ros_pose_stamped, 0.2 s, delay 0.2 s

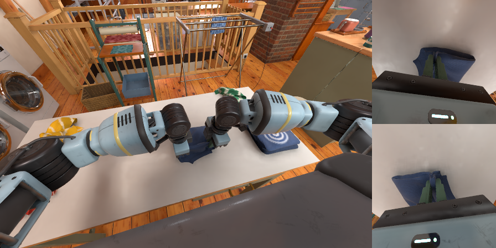R 444 -196 833, 10 8 -99, -99 1 -10, 11. L 439 -65 840, 8 -6 -100, 100 0 8, 7. Base. Head -15 50. Camera 185 -20 1314, 62 -17 -77, -26 -97 0
right_pose: {position: {x: 0.4438, y: -0.1960, z: 0.8331}, orientation: {x: -0.704, y: 0.707, z: -0.009, w: 0.063}}
right_gripper: {position: 0.0107}
left_pose: {position: {x: 0.4390, y: -0.0653, z: 0.8401}, orientation: {x: 0.706, y: 0.707, z: 0.008, w: 0.048}}
left_gripper: {position: 0.0067}
base: {forward: 0.0000, left: 0.0000, turn_left: 0.000}
head: {pan: -0.261, tilt: 0.873}

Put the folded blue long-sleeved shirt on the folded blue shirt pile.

right_pose: {position: {x: 0.4426, y: -0.1956, z: 0.8237}, orientation: {x: -0.705, y: 0.707, z: -0.009, w: 0.063}}
right_gripper: {position: 0.0053}
left_pose: {position: {x: 0.4381, y: -0.0645, z: 0.8367}, orientation: {x: 0.708, y: 0.705, z: 0.000, w: 0.038}}
left_gripper: {position: 0.0044}
